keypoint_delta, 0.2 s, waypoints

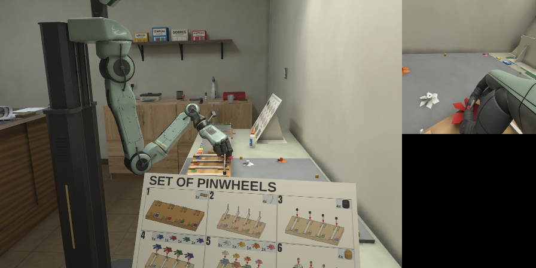R 105 431 1412, 32 94 11, 50 -7 -86, 1, tips 23 41 128, 24 68 131, 8 54 76, -14 51 68. Base. Camera 498, -1 22 98, 100 2 0

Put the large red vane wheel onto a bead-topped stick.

R500500500502499496498500504t500499500i500499500m500500500r500499500 B500500500
